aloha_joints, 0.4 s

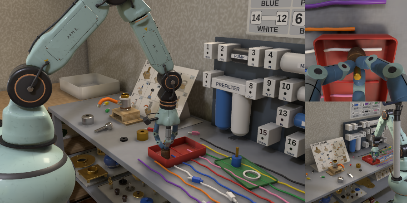R joints 20 31 116 10 28 -82, 391 -140 58, -1 4 -100, 60 80 2, 4, tips 0 -9 145, 13 1 146, -3 7 145. Torso joints 270. Base. Camera -345 -907 547, 63 72 -29, 75 -66 -1
[0.341, 0.538, 2.019, 0.174, 0.484, -1.423, 0.03, 0.000, -0.009, 0.145, 0.013, 0.001, 0.146, -0.003, 0.007, 0.145, 0.270, 0.000, 0.000, 0.000]

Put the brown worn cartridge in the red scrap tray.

[0.342, 0.547, 2.020, 0.179, 0.471, -1.428, 0.19, 0.001, 0.015, 0.129, -0.025, -0.012, 0.115, 0.020, -0.015, 0.122, 0.269, 0.000, 0.000, 0.000]
